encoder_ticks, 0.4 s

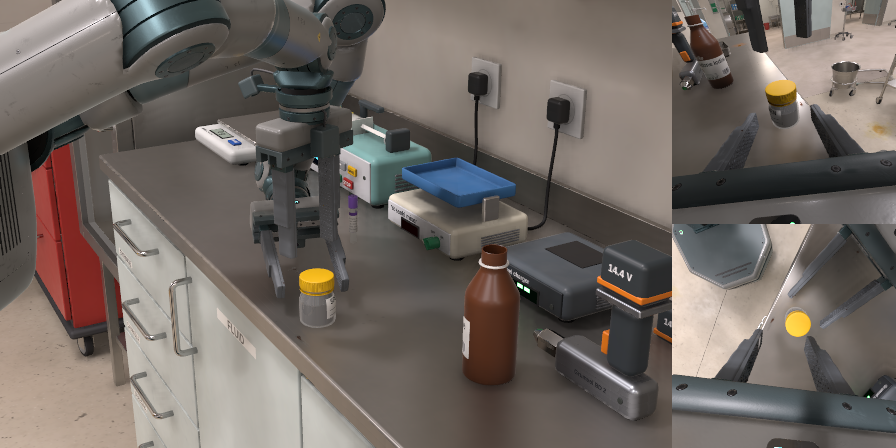R joints 119 -17 -105 84 122 -72 118, 447 245 135, 0 1 -100, 44 90 1, 64. L joints 113 21 140 129 82 97 163, 428 308 39, 46 -82 -34, -87 -49 0, 80. Torso joints 677. Camera 827 -852 613, -28 89 -37, 96 29 -2
3407,1858,855,3002,3433,1233,3391,64,3332,2290,3641,3513,2986,3157,3901,80,677

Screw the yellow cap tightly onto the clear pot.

3421,1894,867,3036,3439,1222,3391,64,3345,2312,3599,3501,2944,3173,3905,80,677
